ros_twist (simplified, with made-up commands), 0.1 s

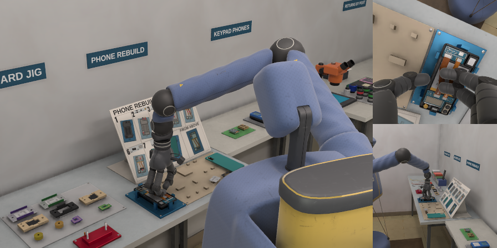R 706 81 29, 0 1 -100, -64 77 1, 16, tips 0 -21 159, 15 18 158, -15 18 158. Base. Camera -699 555 935, 85 -34 -40, -37 -93 1

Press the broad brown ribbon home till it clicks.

twist: {linear: {x: 0.000, y: -0.001, z: -0.025}, angular: {x: 0.00, y: 0.00, z: 0.00}}
gripper: {position: 0.018}
thumb: {thumb_x: 0.000, thumb_y: 0.000, thumb_z: 0.000}
index: {index_x: 0.000, index_y: 0.002, index_z: 0.010}
middle: {middle_x: 0.000, middle_y: 0.000, middle_z: 0.000}
cmd_vel: {linear: {x: 0.000, y: 0.000}, angular: {z: 0.00}}
